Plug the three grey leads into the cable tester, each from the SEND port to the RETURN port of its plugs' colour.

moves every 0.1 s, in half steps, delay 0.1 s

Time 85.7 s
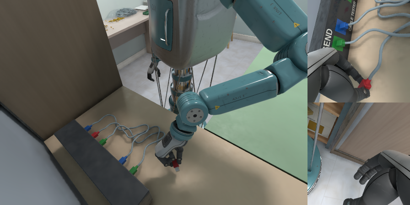C545 R485681502526596513414529457043t515518624i521576625m504576625e528570531 L503626305527594481595476518002t515466624i516442626m507456563e581552332

L471498493498536504500
L471498491495536508500
L473500491495536510500
L475500490495536512500
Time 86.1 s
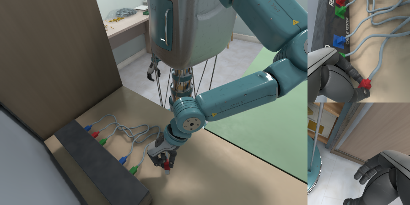C545 R485681502526596513414529457043t515518624i521576625m504576625e528570531 L496625303518595473598480493003t515466624i516442626m507455563e577549327

L477502490493534513500
L477500490493534515500
L479502490495534516500
L479502488497534516500
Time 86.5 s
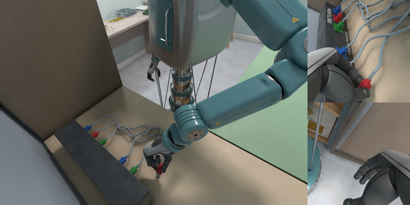C545 R485681502526596513414529457043t515518624i521576625m504576625e528570531 L490625301500594466594488468003t515466624i516442626m507455563e575547325

L481502486499534516500
L483502486499534514500
L483502486499534510500t507462479
L483500486499534508500
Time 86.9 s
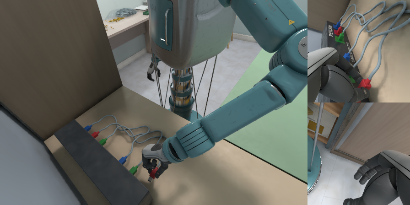C545 R485681502526596513414529457043t515518624i521576625m504576625e528570531 L486626298482593467584497446003t515466624i516442626m507455563e572548324

L489500489499528506500
L493500493500518504500
hold
hold
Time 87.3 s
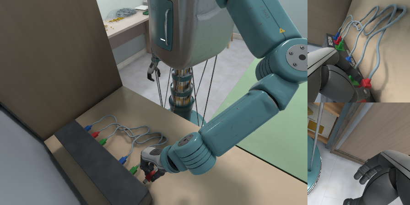C545 R485681502526596513414529457043t515518624i521576625m504576625e528570531 L483626296473592471574500433003t515466624i516442626m507455563e568554326

hold
hold
L498500496502500502500
L495500493504498504500
L493500493
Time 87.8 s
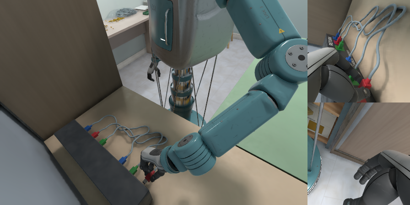C545 R485681502526596513414529457043t515518624i521576625m504576625e528570531 L483626296473592471574501433003t515466624i516442626m507455563e568554326

L495500493
L495500493
L495500493
L497500494
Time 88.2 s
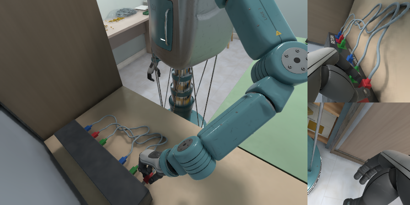C545 R485681502526596513414529457043t515518624i521576625m504576625e528570531 L482626295471592472575503434003t515466624i516442626m507455563e566555326

L497500494
hold
L498500496
hold
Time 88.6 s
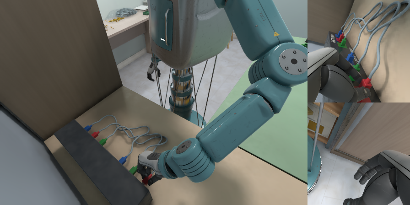C545 R485681502526596513414529457043t515518624i521576625m504576625e528570531 L481626294472592472575503433003t516466624i516442626m507455563e565556326

hold
L499500494
L497500490500502500500
L496500484500504500500
L494502479498506500500
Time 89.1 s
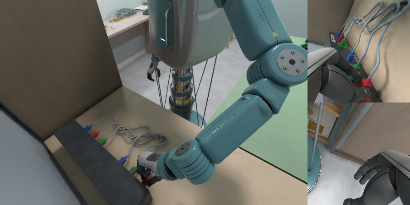C545 R485681503526596513414529457043t515518624i521576625m504576625e528570531 L481626293471592473574503432002t516466624i516441626m507455563e564556326

L492500475498506500500
L491500471498504500500
L493500471498502500500t504464481
L493500469496502502500
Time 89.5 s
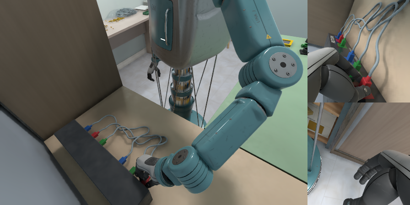C545 R485681503526596513414529457043t515518624i521576625m504576625e528570531 L480626291470592475570503429001t519464623i516440626m507455563e559557326

L492500473
L494500477496496502500
L495500487496490500500
L498500498496488500500
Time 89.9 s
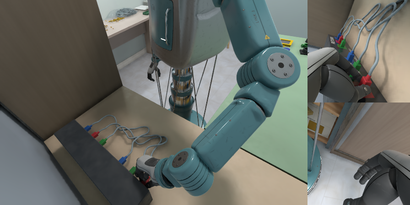C545 R486681503526596513414529457043t515518624i521576625m504576625e528570531 L480626291470592475569503428001t519463623i517439626m507455563e558558325

L500500504498488502500
L499500506498490502500t503464480
L500500504
L498500504500498500500
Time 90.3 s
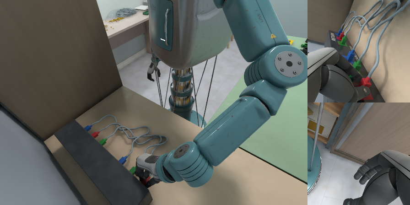C545 R485681502526596513414529457043t515518624i521576625m504576625e528570531 L480626292472592471574502433002t516464623i516439626m507455563e562557326

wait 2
Lt504472487i506532484
L500500502t501490497i501512497
L500500502500500502500t500500499i500499500
L500498502t500501500i500498500
L504490504i500498500
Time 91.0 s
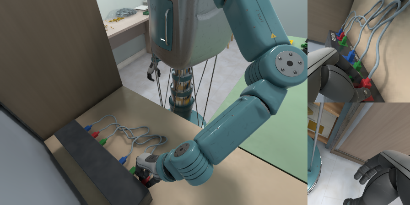C545 R485681502526596513414529457043t515518624i521576625m504576625e528570531 L480626292471591471574503433005t516467624i516439626m507456563e563557326

L507478509t501500500i500498500
L517460516t500504500i500495500m500500502
L526446523500500498500t500510500i500490499m500503504
L539444532t499515500i499486499m500501507e558424483
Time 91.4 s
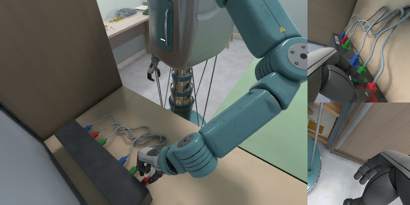C545 R485681502526596513414529457043t515518624i521576625m504576625e528570531 L482620295471591471575503433010t516470624i516435626m507456564e567553325

L547448539t500513500i500488499m500500506e558404483
L541460536t500508500i500493500m500499506e543412488
L530472527m500500504e523438492
L517488514m500500503
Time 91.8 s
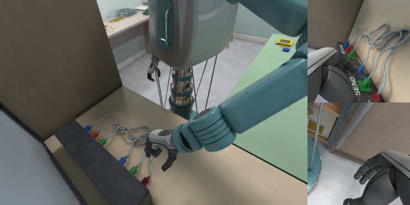C545 R485681503526596513414529457043t515518624i521576625m504576625e528569531 L491609302472591471575502433030t516484624i515422625m507457572e579535322

hold
hold
hold
hold
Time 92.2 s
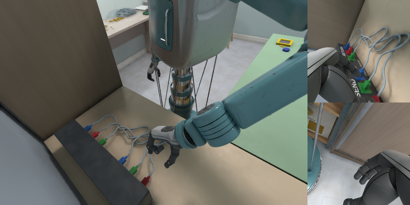C545 R485681502526596513414529457043t515518624i521576625m504576625e528570531 L492608303472592471574502433031t516485624i515421625m507457574e580531322

hold
hold
hold
hold
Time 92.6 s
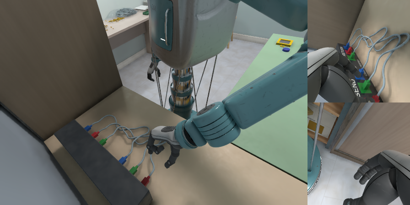C545 R485681502526596513414529457043t515518624i521576625m504576625e528570531 L492609303472592471574502433031t516485624i515421625m507457574e580531322

hold
hold
hold
hold
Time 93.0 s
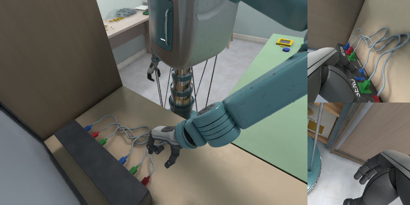C545 R485681502526596513414529457043t515518624i521576625m504576625e528570531 L492609303472592471574502433031t516485624i515421625m507457574e580531322

done
